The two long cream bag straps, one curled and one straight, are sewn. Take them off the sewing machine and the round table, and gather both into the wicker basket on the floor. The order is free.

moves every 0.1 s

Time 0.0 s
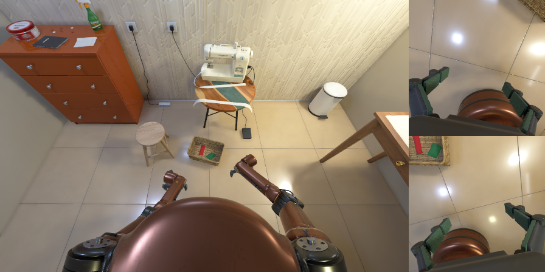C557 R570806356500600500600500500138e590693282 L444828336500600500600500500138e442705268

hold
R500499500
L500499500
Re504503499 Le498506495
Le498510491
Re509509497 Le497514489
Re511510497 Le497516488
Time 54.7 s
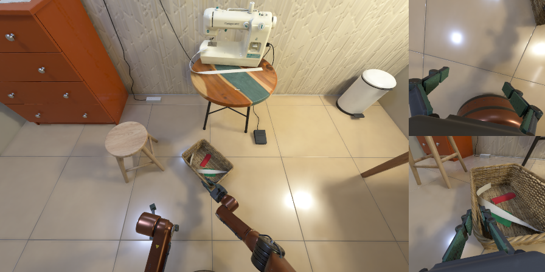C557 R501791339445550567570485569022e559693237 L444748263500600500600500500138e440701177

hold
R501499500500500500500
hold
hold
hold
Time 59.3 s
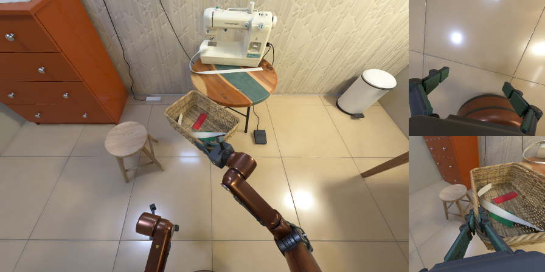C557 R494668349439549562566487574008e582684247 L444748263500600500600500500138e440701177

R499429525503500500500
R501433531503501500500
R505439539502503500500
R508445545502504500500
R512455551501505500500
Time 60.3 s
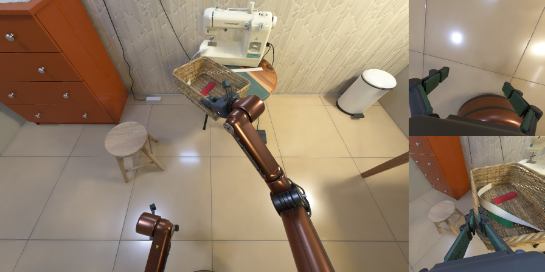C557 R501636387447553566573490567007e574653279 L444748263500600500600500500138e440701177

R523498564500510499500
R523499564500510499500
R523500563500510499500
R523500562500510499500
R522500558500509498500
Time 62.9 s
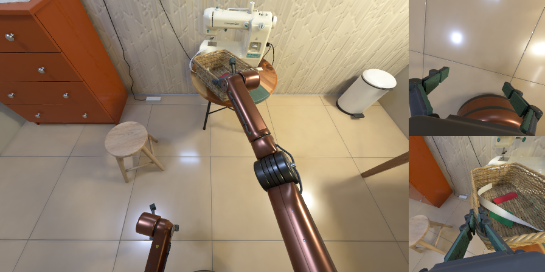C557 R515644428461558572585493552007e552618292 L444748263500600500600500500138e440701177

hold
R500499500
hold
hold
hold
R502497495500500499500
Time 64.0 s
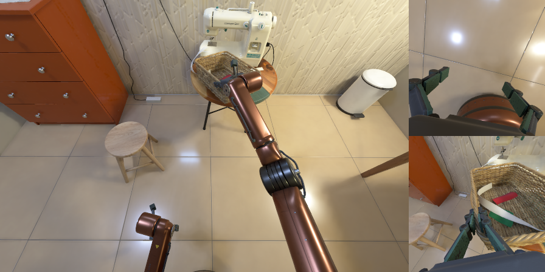C557 R517643422462559571585493552007e560627291 L444748263500600500600500500138e440701177

R511493477
R510494477
R510494478499500500500
R509494481
R506495487
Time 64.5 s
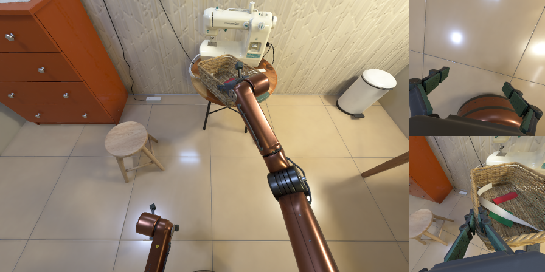C557 R521641414462561569585494552007e568635288 L444748263500600500600500500138e440701177

R503497493500500499500
hold
R501498498500500499500
hold
hold
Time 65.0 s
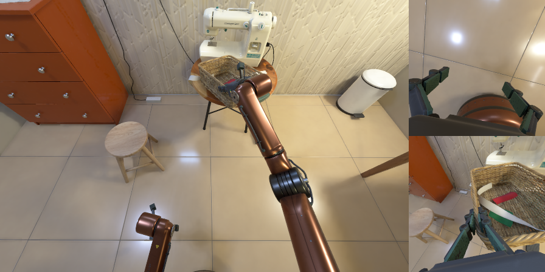C557 R522640412462562569585494552007e569636288 L444748263500600500600500500138e440701177

R500498499
R500498499499500499500
hold
hold
hold
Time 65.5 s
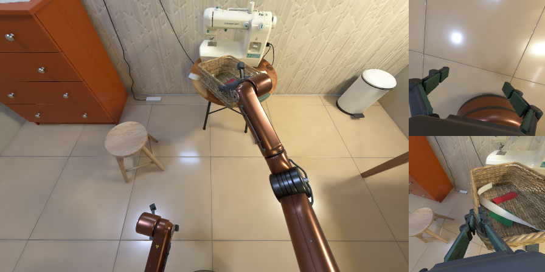C557 R522640412462562569585494552007e569636288 L444748263500600500600500500138e440701177

hold
hold
hold
hold
hold
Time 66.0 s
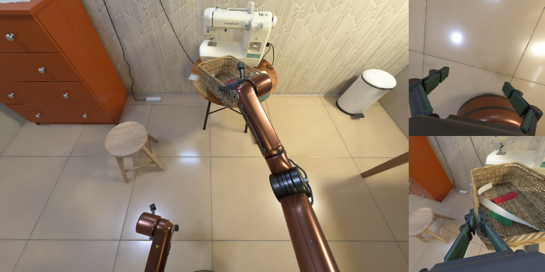C557 R522640412462562569585494552007e569636288 L444748263500600500600500500138e440701177

hold
hold
hold
hold
hold
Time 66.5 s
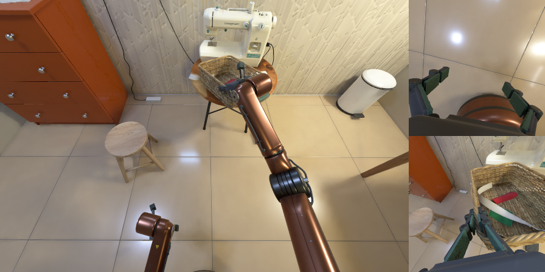C557 R522640412462562569585494552007e569636288 L444748263500600500600500500138e440701177

hold
hold
hold
hold
R506499501
R514499502
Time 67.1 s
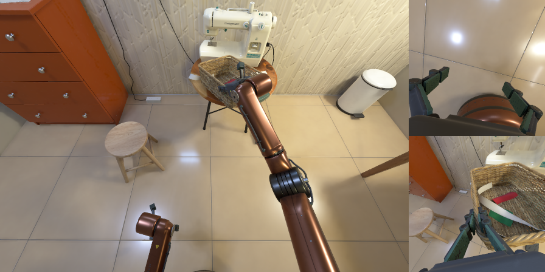C557 R522640412462562569585494552007e569636288 L444748263500600500600500500138e440701177

R522499502
R528499503
R530499503
R532498503
R531499503
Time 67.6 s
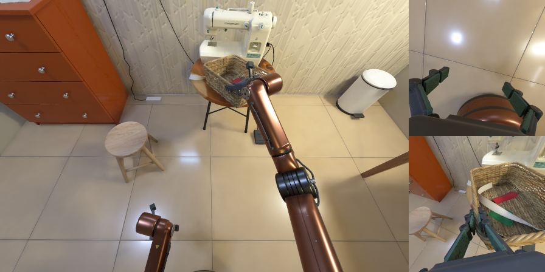C557 R532640413461562568585495553007e574635287 L444748263500600500600500500138e440701177

R531499503499502499500
R528499502
R524499502
R516499501499502498500
R509499500
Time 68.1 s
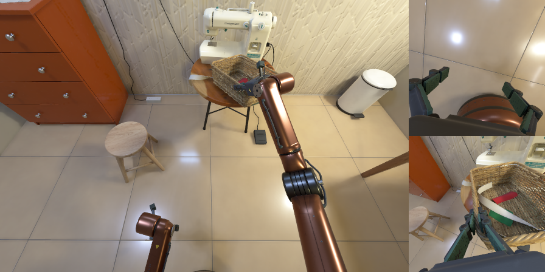C557 R542640414461562568585495553007e579634287 L444748263500600500600500500138e440701177

hold
hold
hold
hold
hold
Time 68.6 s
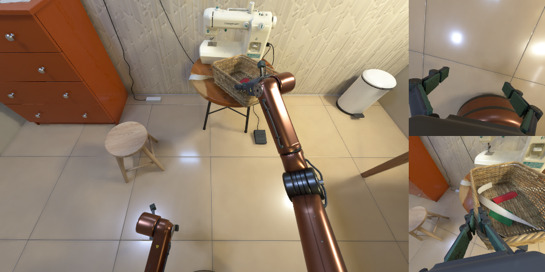C557 R543640414462562569585494552007e579633287 L444748263500600500600500500138e440701177

R500498499
hold
R500498499499500500500
hold
hold
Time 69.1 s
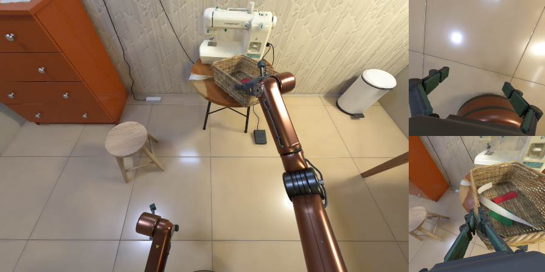C557 R543640414462562568585495552007e579633287 L444748263500600500600500500138e440701177

hold
hold
hold
hold
hold
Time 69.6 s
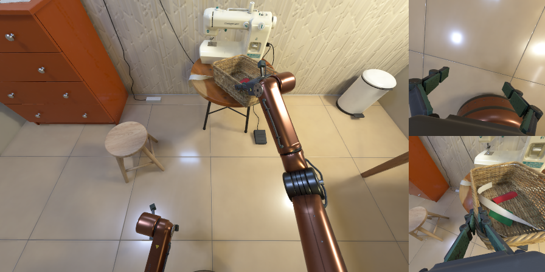C557 R543640414462562568585495552007e579633287 L444748263500600500600500500138e440701177

R500499499499499500500
hold
hold
hold
hold
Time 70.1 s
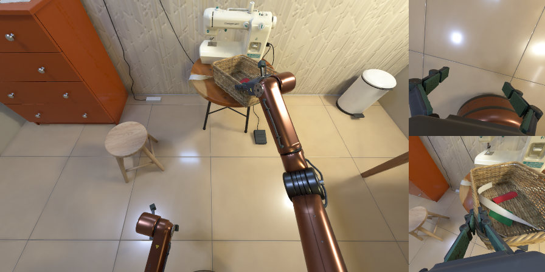C557 R543640414462562568585495552007e579633287 L444748263500600500600500500138e440701177

hold
hold
R496499493499501500500
R492499487499503500500
R488499480499506500500
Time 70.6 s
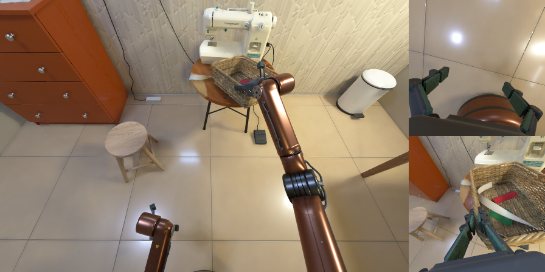C557 R542640412463562569586495550007e579635286 L444748263500600500600500500138e440701177

R485498476499508500500
R484498474499508500500
R483498473500508500500
R482498474500508499500
R480498474500508499500
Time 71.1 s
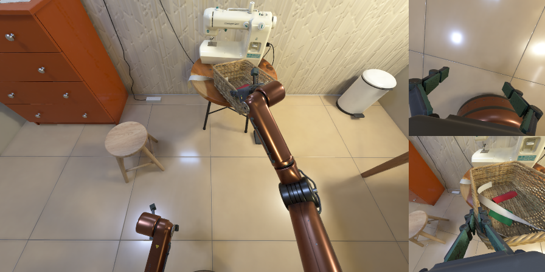C557 R536640402472563573592495539007e579645282 L444748263500600500600500500138e440701177

R478498475500508500500
R477498476500508500500
R477499478500507500500
R476498478500507500500
R476499479500507499500
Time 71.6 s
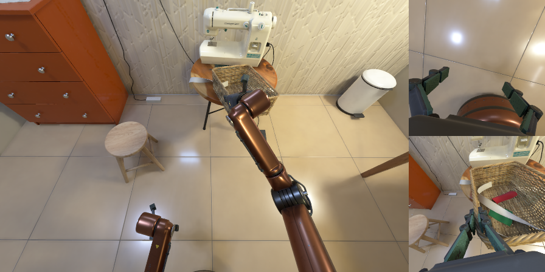C557 R527640393481563575596495528007e574651280 L444748263500600500600500500138e440701177

R476499479500507499500
R478499481500506500500
R481498484500505500500
R487498489
hold
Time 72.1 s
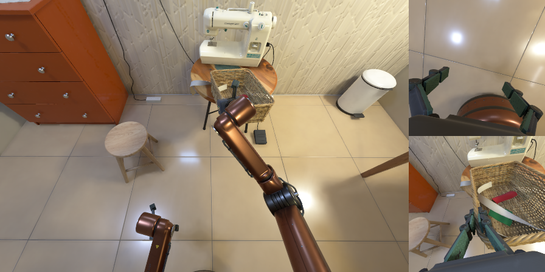C557 R519640387487563577598495521007e568654280 L444748263500600500600500500138e440701177

hold
hold
hold
hold
hold
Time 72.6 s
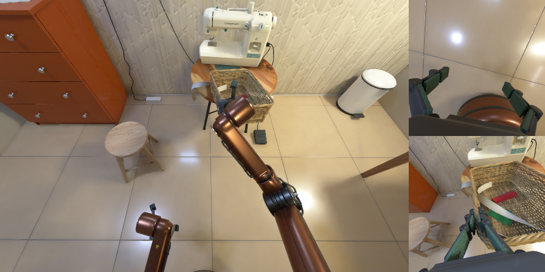C557 R519640387487563577598495520007e568654280 L444748263500600500600500500138e440701177

R500499499501500499500
hold
hold
hold
hold
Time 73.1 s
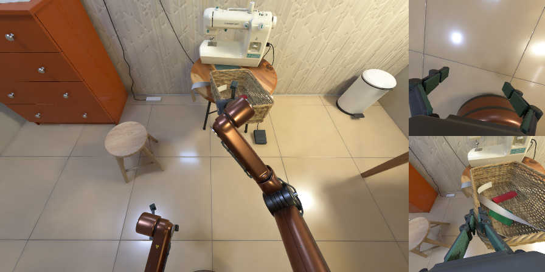C557 R519640386487563577598495520007e568654279 L444748263500600500600500500138e440701177

hold
hold
hold
hold
hold
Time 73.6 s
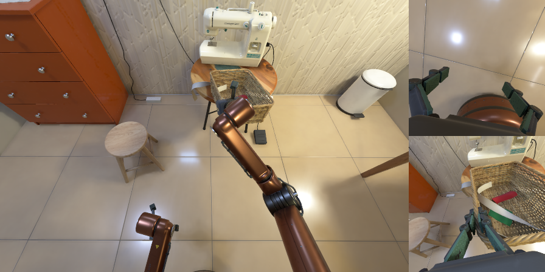C557 R519640386487563577598495520007e568654279 L444748263500600500600500500138e440701177

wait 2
R500498499501500499500
R500495499
R499489498
R498484495
R497486489
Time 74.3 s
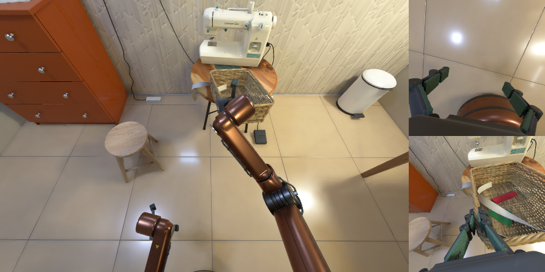C557 R518638386487563576598496520007e567653280 L444748262500600500600500500138e440701177

R496494485
R496506486
R497510490
R499507494
hold
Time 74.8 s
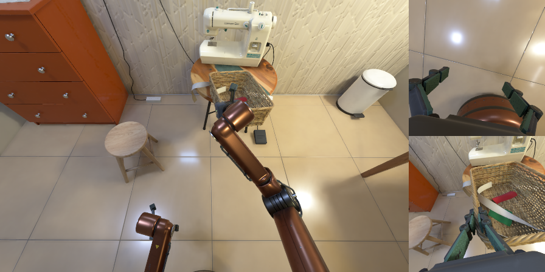C557 R517639382487563577598495520007e567656278 L444748263500600500600500500138e440701177

hold
hold
R500499499
hold
hold
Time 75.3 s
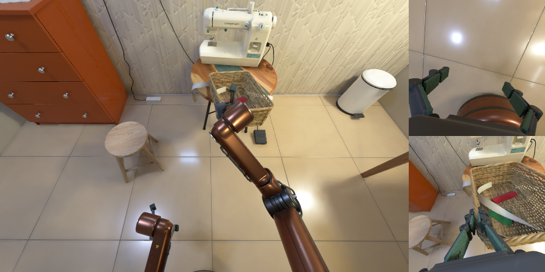C557 R517640381487562577598495520007e568656278 L444748263500600500600500500138e440701177

hold
hold
hold
hold
hold
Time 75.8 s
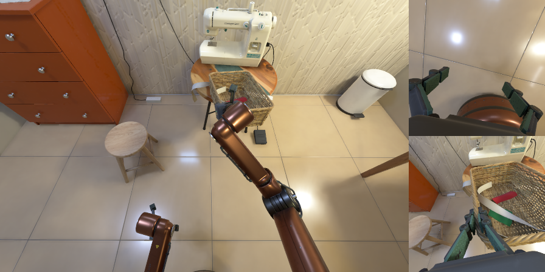C557 R517640381487562577598495520007e568656278 L444748263500600500600500500138e440701177

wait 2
R500493499
R500488499
R500486499
R500488499
R500493500503500498500
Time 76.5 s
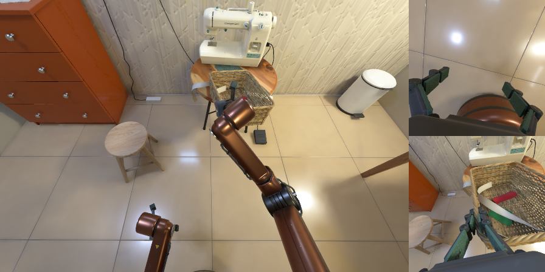C557 R517637381487563576598496520007e567654279 L444748263500600500600500500138e440701177

hold
hold
R500497499
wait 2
R500499499
R500501499
R500506499
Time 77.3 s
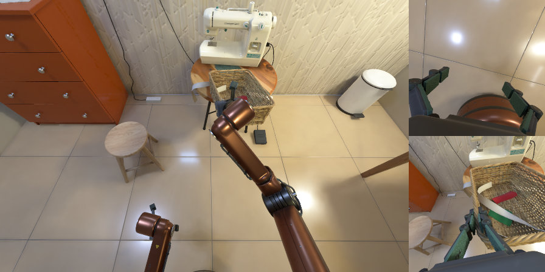C557 R517637381487563577598495520007e567654279 L444748263500600500600500500138e440701177

R500509499
R500508499
hold
hold
hold
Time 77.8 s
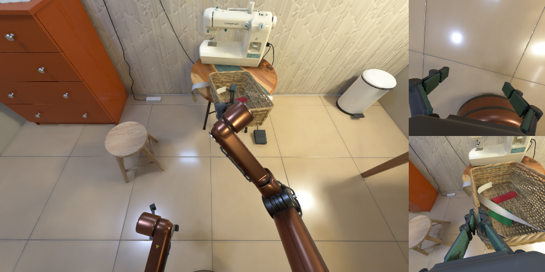C557 R517640381487562577598495520007e568656278 L444748263500600500600500500138e440701177

hold
R500491496
R500483492
R500472484502499499500
R498466475503497499500
R496473460505492499500
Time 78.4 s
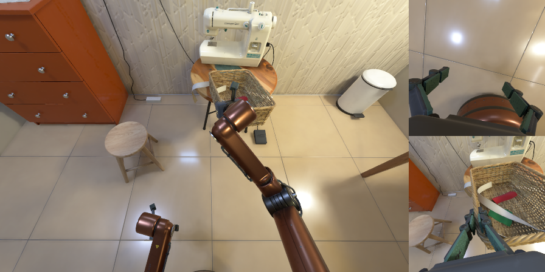C557 R517634377486563577598495521007e567655279 L444748263500600500600500500138e440701177

R494484446506487499500
R492498435508483499500e525533473
R491508431508480499500e529539466
R490514429509479499500e531541460
R489519429508479500500e530541456
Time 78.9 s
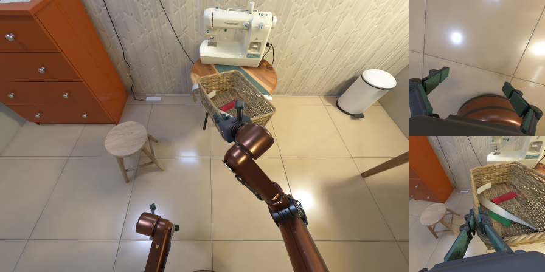C557 R514633354469556577591494542007e576666270 L444748263500600500600500500138e440701177

R489526432508479500500
R490534436508480500500
R491545445507482500500
R493554454506484499500
R495561466505488499500
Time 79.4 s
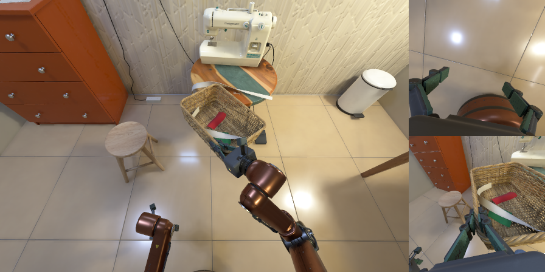C557 R510647331448549570577490563008e588683247 L444748263500600500600500500138e440701177

R496566477504490499500
R498569487503493500500e513524438
R499571494502495500500
R501572499501497500500
R501571501501498499500
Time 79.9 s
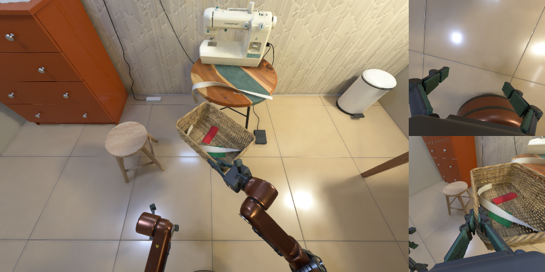C557 R509675326441547565569489571008e594692224 L444748263500600500600500500138e440701177

R501572502501498499500
R501572502502498499500
R501572502502498499500
R501572502502498499500e499505479
R501572503501498499500e498504485
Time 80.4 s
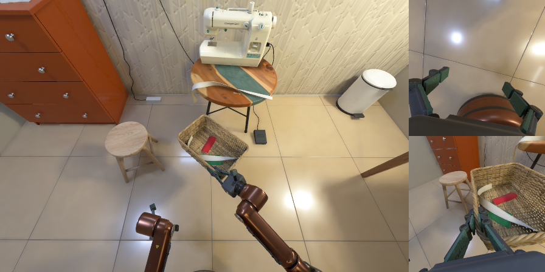C557 R509704327438547563566488574008e596694212 L444748263500600500600500500138e440701177

R501571503501498499500e497503490
R501572503501498499500e497502495
R501571503501498499500e497501500
R501572503501498499500e497500506
R501571504501498499500e496499512
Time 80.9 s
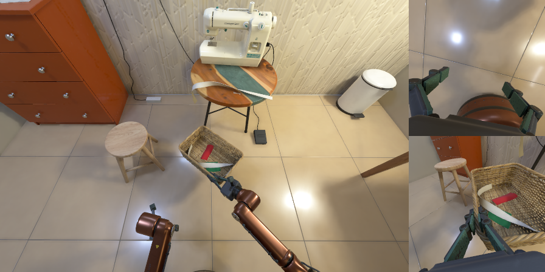C557 R509733328436548560563489577008e596694212 L444748263500600500600500500138e440701177

R500571503502498499500e496497519
R500571503502497499500e496495526
R500570503e496492535
R501568504501498499500e495488544
R502561504501498498500e494487548
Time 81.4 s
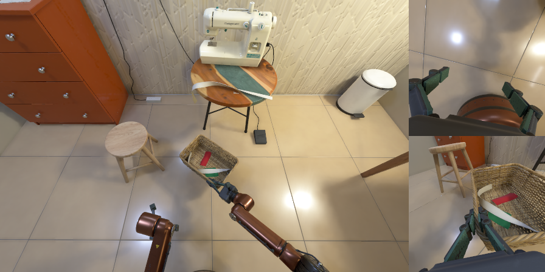C557 R508762329433547558561489579008e596691223 L444748263500600500600500500138e440701177

R503552504
R503542505501499498500
R503537504
R503532504
R503529504
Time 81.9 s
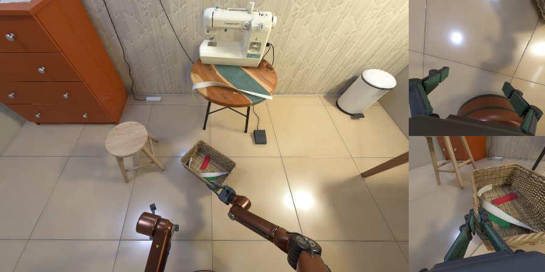C557 R508780330433548556559489580008e590686240 L444748263500600500600500500138e440701177

R502526504
R502521504
R501513503
R501506502
hold
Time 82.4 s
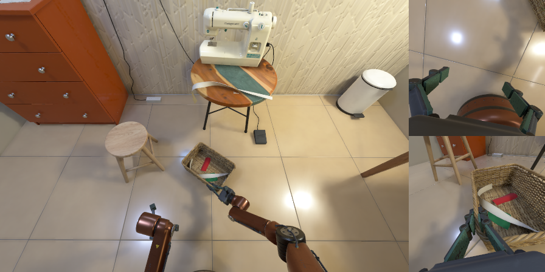C557 R509788331433549556559489580008e581685246 L444748263500600500600500500138e440701177

hold
hold
hold
R500499500503500501500
R501499502503499501500
R503498507504498501500
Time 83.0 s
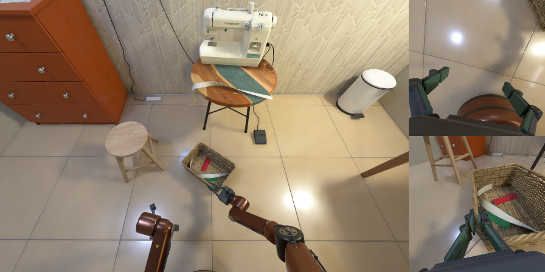C557 R509789331433548556559489580008e580686247 L444748263500600500600500500138e440701177

R506499511504498501500
R507499516504497501500
R508508507501498501500e464501509
R508515499500499499500e458504503
R506511500501500499500e456506496
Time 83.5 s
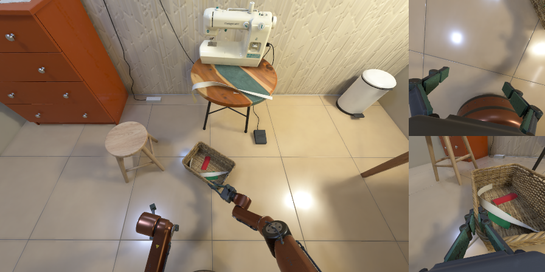C557 R511791334430546554556489582008e569685250 L444748263500600500600500500138e440701177

R501499509502500499500e459506494
R499496511503500499500e470506493
R499497511500500499532e483504495
R497496508e492502498
Re496501498 L500498500
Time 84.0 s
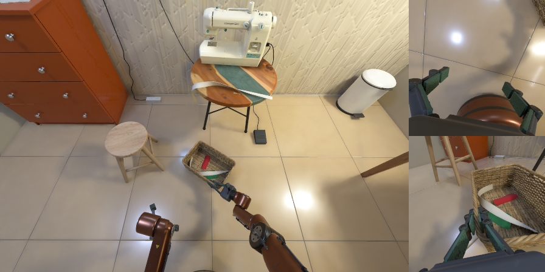C557 R511790337429546554556489582012e558686249 L444748263500600500600500500138e440701177

R501500500
hold
hold
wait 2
R500500500
Re499501500
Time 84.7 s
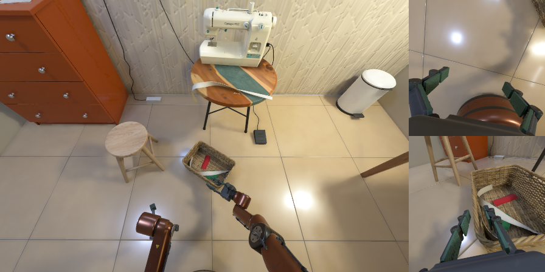C557 R511790337430546554556489582040e558687249 L444748263500600500600500500138e440701177

hold
hold
hold
hold
hold
R507502498500500499500e520487519
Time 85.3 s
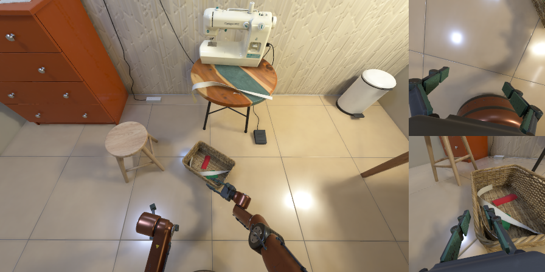C557 R511790337430546554556489582040e558687249 L444748263500600500600500500138e440701177

R505496497500500500500e538474534
R504489497e545468539
R501481497
R504471495
R510463492
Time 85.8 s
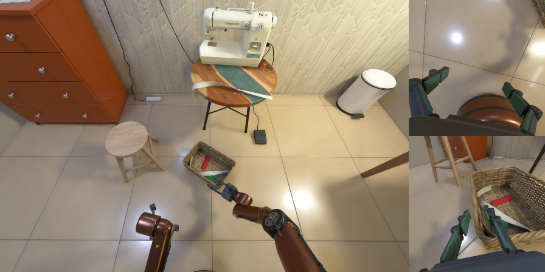C557 R513787335430546555557488582040e573676261 L444748263500600500600500500138e440701177

R512455489
R513452488e554452522
R511457489e543458516
R510465491e531467511
R507479493e519480506
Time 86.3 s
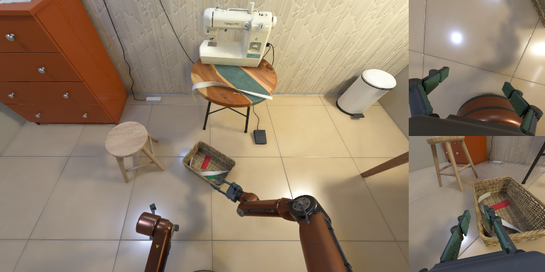C557 R518770332430546555557488582040e593659269 L444748263500600500600500500138e440701177

R504489496
hold
hold
hold
hold
hold
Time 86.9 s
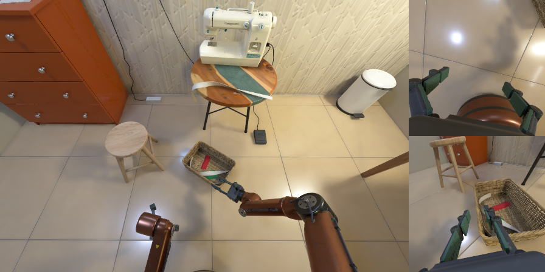C557 R519768331430546554556489582040e596656270 L444748263500600500600500500138e440701177

hold
hold
R500500500
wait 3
R499499501500499500500
R498496503501498500500
R496493506501496499500e502498500
R494490509501494498500e504497500
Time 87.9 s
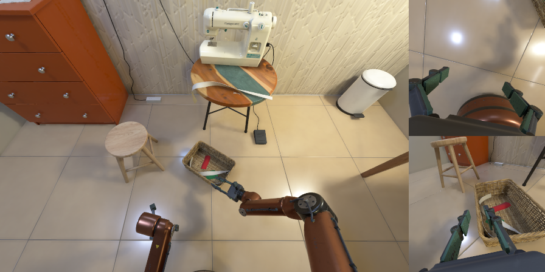C557 R518767331429546553554488583040e596656270 L444748263500600500600500500138e440701177

R494487512502492497500e506496500
R494485515502491496500e507495500
R495483519503490495500e507494500
R498481523504490493500e508493500
R504480527505490490500e510492500
